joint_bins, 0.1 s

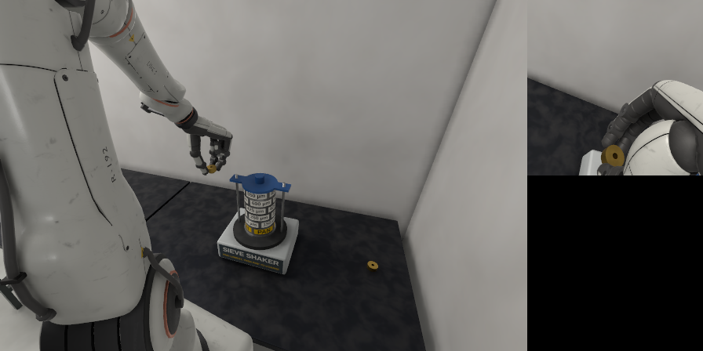R joints -36 1 121 -53 44 62, 531 248 301, -1 1 -100, 99 -14 -1, 22, tips 22 46 176, 33 87 177, 9 90 177, -14 60 80, -31 60 73. Torso joints 583. Base. Camera -13 -227 671, 77 39 -50, 45 -89 0

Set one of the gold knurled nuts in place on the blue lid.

135 121 129 132 131 119 13 128 128 128 128 128 128 128 128 128 128 128 128 128 128 128 128 128 128 128
